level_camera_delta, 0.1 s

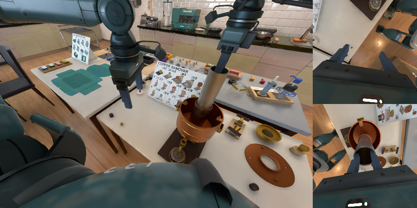R 214 167 333, 0 100 0, 61 0 79, 32. L -74 225 272, 0 100 -1, -23 0 -97, 90. Base. Head 22 45. Camera 604, 0 70 71, 100 0 0

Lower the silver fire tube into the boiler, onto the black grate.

R500537499500500500503 L500500499 B500500500
